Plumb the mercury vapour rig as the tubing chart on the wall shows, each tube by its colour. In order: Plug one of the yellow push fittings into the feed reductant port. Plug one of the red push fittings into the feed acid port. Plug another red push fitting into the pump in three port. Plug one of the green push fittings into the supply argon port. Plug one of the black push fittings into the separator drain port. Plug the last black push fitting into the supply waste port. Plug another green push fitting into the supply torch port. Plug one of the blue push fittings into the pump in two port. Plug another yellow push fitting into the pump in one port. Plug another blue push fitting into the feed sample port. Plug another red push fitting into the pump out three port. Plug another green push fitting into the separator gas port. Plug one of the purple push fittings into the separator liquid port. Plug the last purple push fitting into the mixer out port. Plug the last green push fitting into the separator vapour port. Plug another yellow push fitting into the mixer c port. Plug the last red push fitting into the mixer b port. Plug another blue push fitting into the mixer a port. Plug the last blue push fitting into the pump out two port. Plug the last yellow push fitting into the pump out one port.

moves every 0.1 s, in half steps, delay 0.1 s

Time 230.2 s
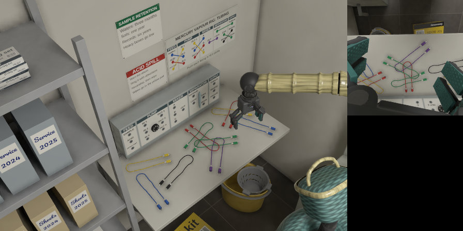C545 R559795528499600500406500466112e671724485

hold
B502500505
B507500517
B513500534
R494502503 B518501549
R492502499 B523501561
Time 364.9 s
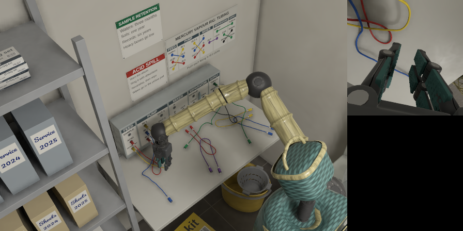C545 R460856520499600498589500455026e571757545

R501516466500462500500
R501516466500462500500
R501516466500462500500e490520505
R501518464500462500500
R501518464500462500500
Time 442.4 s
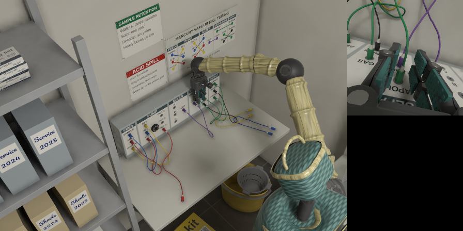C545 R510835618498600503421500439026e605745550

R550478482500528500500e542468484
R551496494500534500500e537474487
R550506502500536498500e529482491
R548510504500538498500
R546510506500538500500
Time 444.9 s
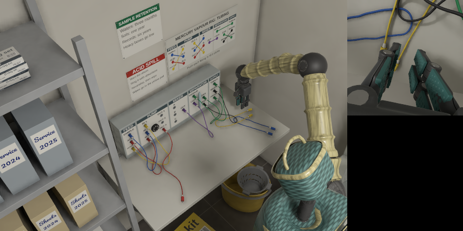C545 R574863629503600502447500585026e625735544

R527540510502522498500
R518530504500514500500
R508516501
hold
hold
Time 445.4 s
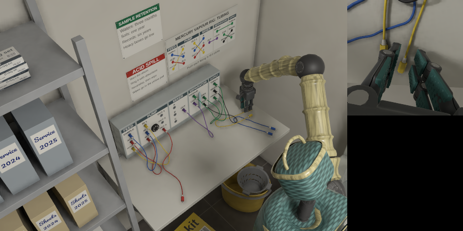C545 R580872631504600501460500592026e624740548

hold
hold
R498516500
R498532502
R498536502
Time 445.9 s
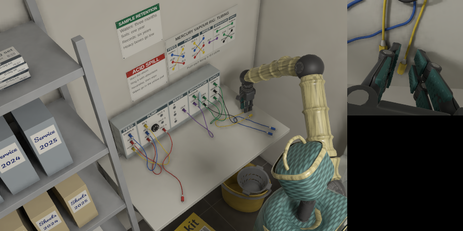C545 R580874631504600502460500591027e624740548

R500530500
R500514498
hold
R500502498500500498473
hold
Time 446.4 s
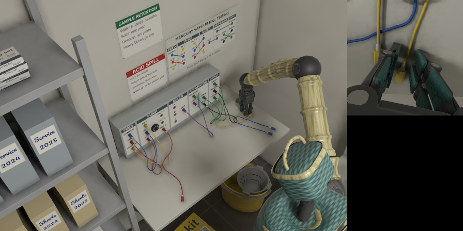C545 R580879631504600502460500591027e622743550

hold
hold
hold
R500500500500500500500
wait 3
Re518506506
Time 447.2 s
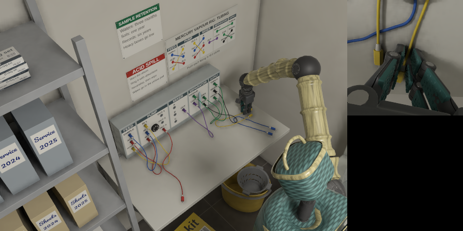C545 R580879632504600502460500591013e622743550

R498500498e541516512
Re555522515
Re559526515
Re561530517
Re559534517
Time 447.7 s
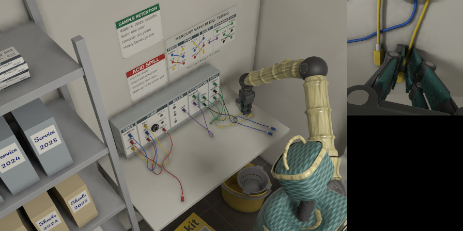C545 R580879631505600502460500592013e632747553

R498500500e559538515
Re559542515
Re557544515
Re553544515
Re553550515
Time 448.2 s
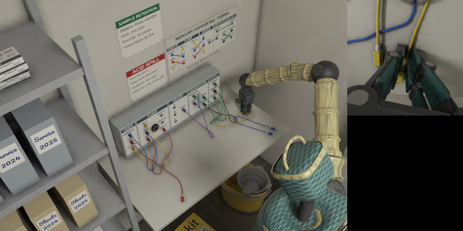C545 R580879631505600502460500592013e648757557

R498500500e549550512
Re545552512
R498498500500498500500e543554512
Re543556510
R498498498e535552509
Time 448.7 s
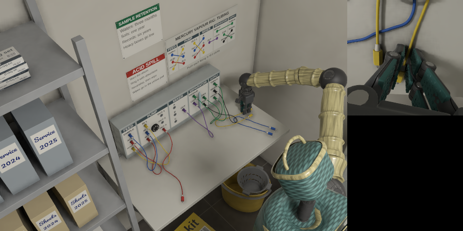C545 R580879632505600502460500592013e660771560

R500478498e528528500
R500452496e521500494
R499424490502496500500e519478486
R499406484502490500500e522472482
R502396478500486500500e526470478
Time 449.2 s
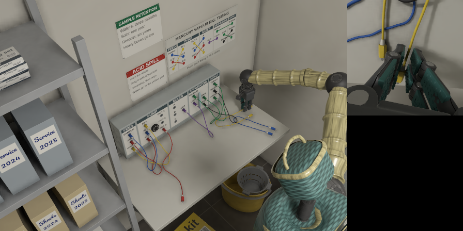C545 R580870631504600502458500591013e668775559

R504394474498484498500e524470478
R502394472498484498500e522470480
R501392470498482498500e520470480
R503392470500482498500e518470479
R504392472500482498500e516472477
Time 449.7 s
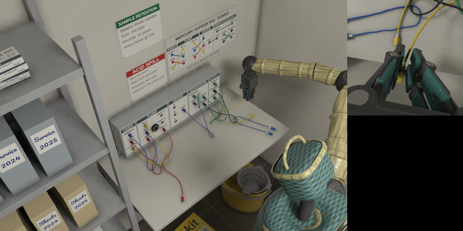C545 R581842624504600503445499584013e675768553

R504390472498482500500e512470479
R502392472498482500500e508470481
R502390472500482498500e506468480
R503392470500482498500e504468480
R503392470498482498500e500466480
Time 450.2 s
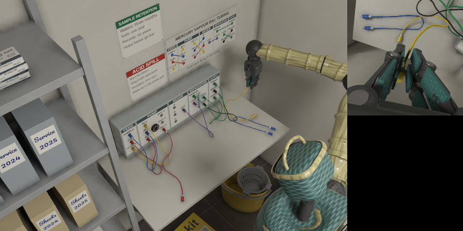C545 R582813617503600504432499574013e680760548

R502390472498482498500e496464482
R502390472500484500500e496464482
R501392470500482500500e494464479
R497396466500480498500e488462479
R490398459500480498500e484460480
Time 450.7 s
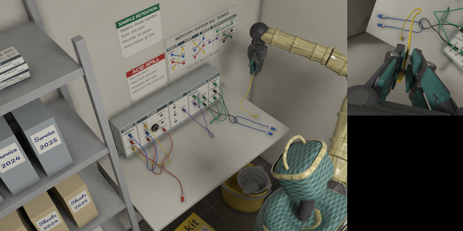C545 R583784610503600504421499561013e679751542

R478406450500480498500e482460480
R469414439500478500500e480460480
R456432430500476500500e477464482
R445448421498476500500e473466486
R435470418498478498500e471468487
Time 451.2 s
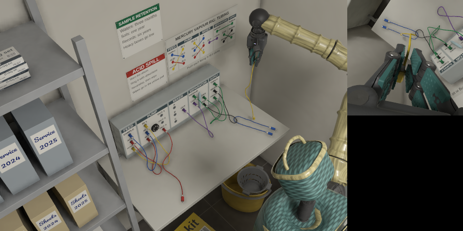C545 R576760595502600506410499544013e675741537

R429486417500480500500e469472491
R427496417500480500500e469474491
R427504417498482502500e464476493
R425508417498482502500e462478495
R425510419498482500500e458478494
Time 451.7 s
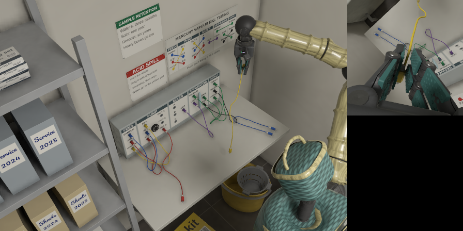C545 R558756574502600506403500526013e666733534

R422514423500482502500e454478496
R420522427500480502500e450480500
R419538439498478502500e445488505
R418554451498476500500e443496511
R422572471498474502500e444508521
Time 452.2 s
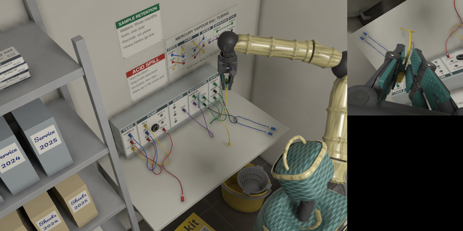C545 R537761554501600506400500508013e653727533

R431582490500476502500e451518528
R443592509500478502500e457526532
R450596526500480502500e461532535
R457598534498480502500e465526527
R460598539500480502500e468526525
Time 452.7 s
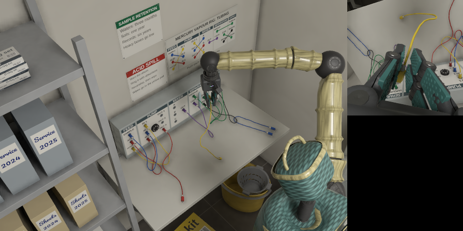C545 R519783553500600506401501486013e639731540

R464598541500482502500e467534531
R464598541502482502500e467540535
R464598543500482502500e465542535
R464598543500482502500e463544533
R464598543502482502500e461546533
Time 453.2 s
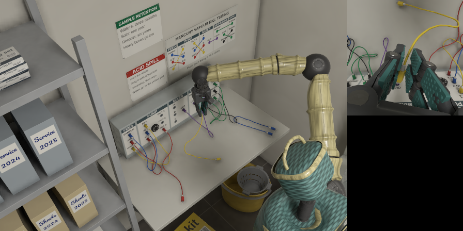C545 R509809563499600505405500469013e629740548

R464598543502484502500e461548531
R464598545502484502500e459550529
R462598545500482502500e457552528
R462596543500482502500e456552526
R464598543502482502500e456554524
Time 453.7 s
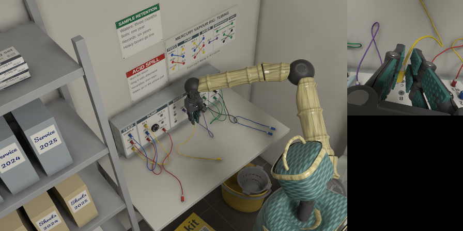C545 R499835575497600505411500454013e617753556

R464598543502482502500e456556522
R464592543502484502500e454556520
R464580547502486500500e454552516
R464562547502490502500e455546512
R466540541e463534507
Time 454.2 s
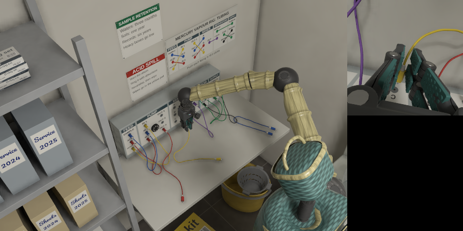C545 R490859586497600504420500440013e604767562

R475524534e472526504
R486510521502500500500
R495502508
hold
hold
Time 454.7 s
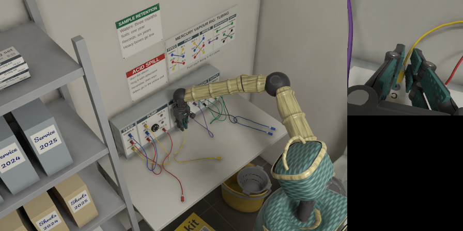C545 R484865594496600505421500438013e598773562

R495502508
R489502515
R486502517502500502500
R491500511504500504500
R491498513
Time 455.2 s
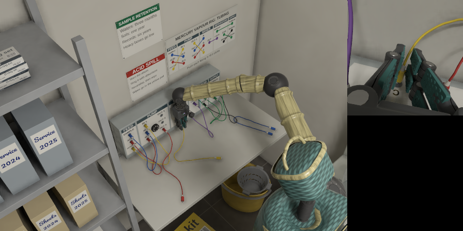C545 R482866596496600505421500439013e596774562

R489496515504500502500
R489496515
R491498511
R500498500
R505498494
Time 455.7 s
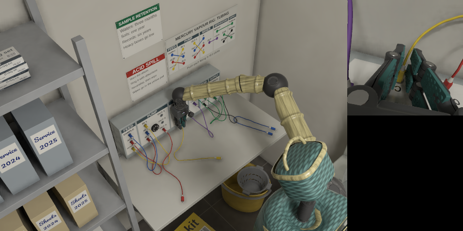C545 R481866598495600506421500438013e595774562

hold
hold
R503498494500500500512
hold
hold
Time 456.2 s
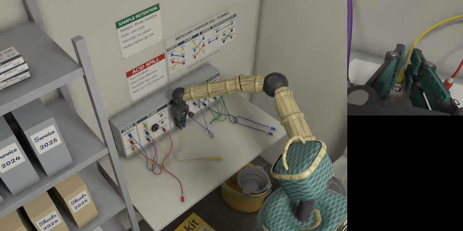C545 R482866597494600507421500439015e596773562

hold
hold
hold
hold
R509478487e516492501
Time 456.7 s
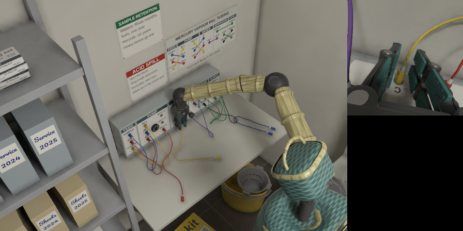C545 R482866597494600507421500439025e596773562

R516460473500498500500e528478498
R522460456500486500500e534474499
R521476440500470500500e534482501
R516496437498464498500e528492502
R511504443498462498500e520500504
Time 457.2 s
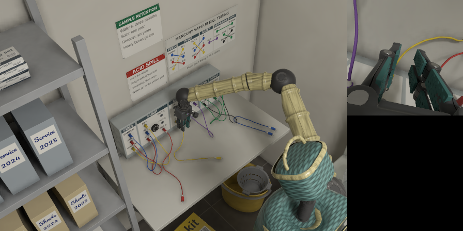C545 R486859586493600507431500428026e603769562

R507506446498460498500e514502503
R507506446498462500500e512504503
R505504446498462500500e512504503
R505504448500462500500e508504503
R505506448500462498500e506508505
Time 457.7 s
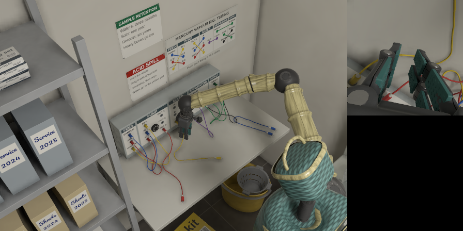C545 R488860572492600503461500408025e607769563

R503506448498462498500e502504502
R503506448498460500500e500504502
R501504448500460500500e500506502
R501506448500462500500
R501506448498462498500
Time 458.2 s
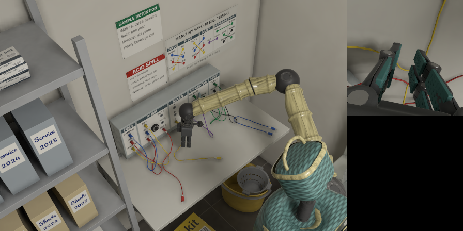C545 R488862558492600501496500400025e608770563

R501506448498462498500
R499506448500462500500e492506501
R499506448500462500500e490510503
R499506448500462498500e486508501
R497506447500462498500e484510501
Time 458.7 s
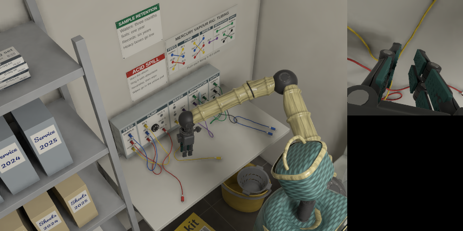C545 R488864544493600498531500405026e606771563

R495506447498462500500e484506499
R497506447498462500500e482504498
R495504447500462500500e480504498
R495506445500462500500e476504496
R493506445500462500500e474506496
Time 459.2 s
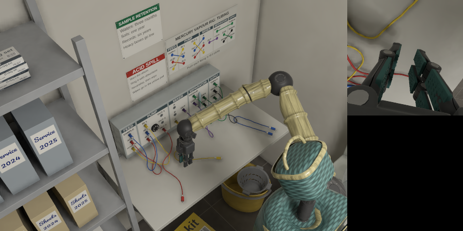C545 R487865530495600496563500422025e601772563

R493506445500462500500e472508496
R493506445500462500500e468506493
R493506445500462498500e468506493
R493504445500462500500e468506493
R491506441500462500500e466506493
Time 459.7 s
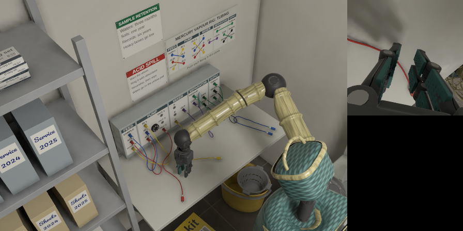C545 R485867515497600495586500449025e593774562

R491506441500462500500e465506491
R491506441500462500500e463508489
R491506443500462500500e463506489
R493506445500464500500e463506489
R492508451500470500500e467508489
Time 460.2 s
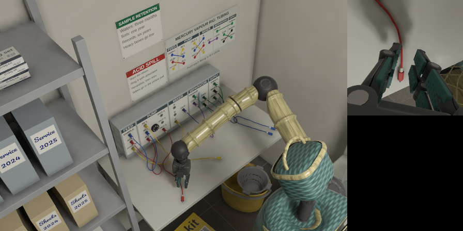C545 R482869500499600495599500483025e583775559

R495512463500478500500
R496514478500486500500
R499508490
R500504496500498500500
R500500498
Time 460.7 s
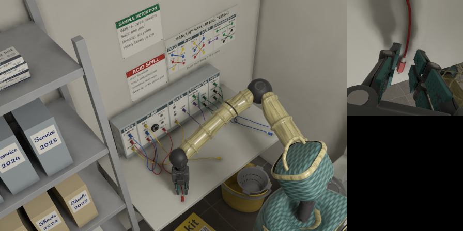C545 R481871493500600495600500498025e577777557

hold
R500502500
R500516500
R500532500500502500500
R500536500e493522505
R500528500
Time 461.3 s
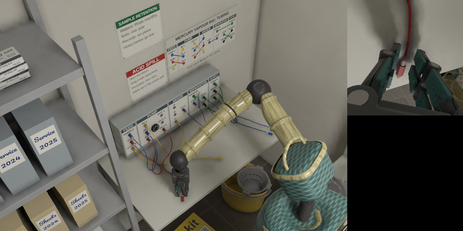C545 R481876493500600495600500497026e576778557

hold
R500504498
hold
R500500500500500500475
hold
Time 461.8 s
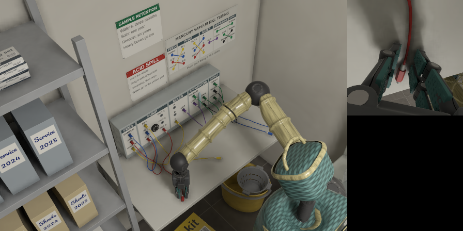C545 R481879493500600495600500497025e575780557

hold
hold
hold
hold
R500474502500502500500
R501448506500504500500
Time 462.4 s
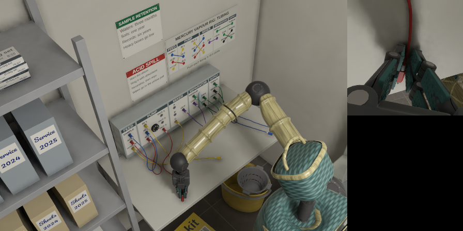C545 R481878493500600495600500497013e575781558

R504424518500514500500e534466503
R507418533500524500500e546464506
R508416547500530500500e552460505
R509420553500534498500e552460503
R511424555500538498500e550462500
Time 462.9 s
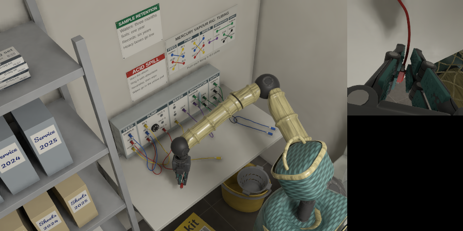C545 R483858501498600495598500478013e585771558

R509430553500538500500e548464500
R509436553500538500500e544468498
R510444551500536498500e538472497
R509450553500536498500e536476497
R508458551502538500500e534480499
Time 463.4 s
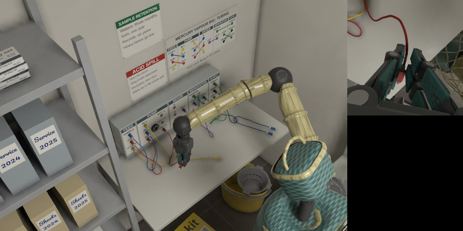C545 R486840515497600495584500445013e598762558

R508468551502538500500
R508474551500536500500
R508482549500536500500
R508490549500538500500
R506494549502538500500e516494499
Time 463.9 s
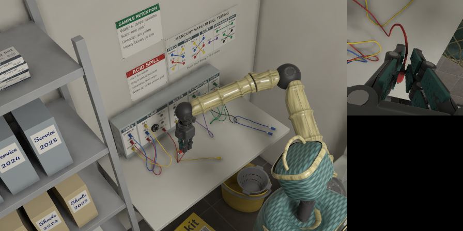C545 R488833529496600496560500420013e606758557

R506498549502538498500e514498501
R506500547500536498500
R504500547500536500500
R504500547502538500500
R504500547502538500500e510498501
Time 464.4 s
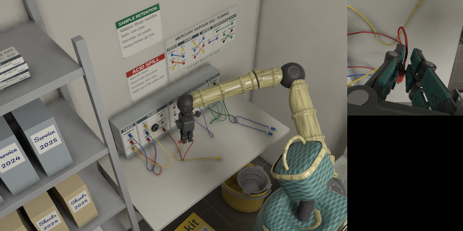C545 R490833542495600498529499404013e610757557

R502500548502538500500
R502502548500536500500
R500502546500536500500
R500504546502538500500
R500506544502538500500e500502500
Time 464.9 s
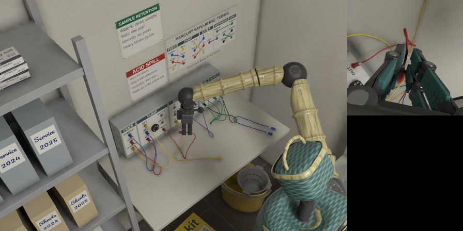C545 R491833554495600499497499400013e612756557

R500510546500536500500
R500516548500536500500
R498518548502538500500
R496520546502538500500
R496522546502538500500e490510505
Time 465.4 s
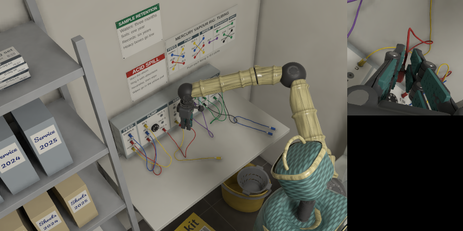C545 R491837569495600502460500408013e611756557

R496528548500538500500
R496534550500538500500
R494534550502536500500
R492532549502536500500
R483530553502530500500e473522506
